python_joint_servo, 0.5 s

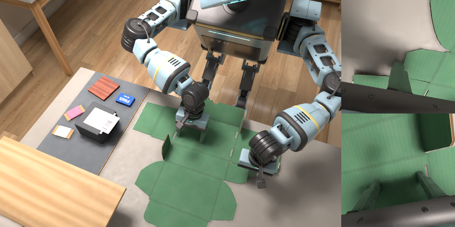R joints 139 11 -109 86 -86 72 -108, 577 -17 16, 21 0 -98, 2 -100 0, 80. L joints 131 31 -101 69 99 -86 40, 638 232 15, -1 0 -100, 3 -100 0, 0. Torso joints 295. Base. Camera 1071 152 941, -51 -25 -83, -38 92 -5
right.servo_j([2.427, 0.200, -1.897, 1.499, -1.495, 1.256, -1.880])
right.gripper.move(0.080)
left.servo_j([2.292, 0.534, -1.760, 1.209, 1.723, -1.505, 0.693])
left.gripper.move(0.000)
torso.move(0.295)
base.move(0.000, 0.000, 0.000)

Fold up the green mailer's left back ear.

right.servo_j([2.406, 0.196, -1.907, 1.491, -1.501, 1.241, -1.888])
left.servo_j([2.298, 0.555, -1.690, 1.198, 1.788, -1.508, 0.660])
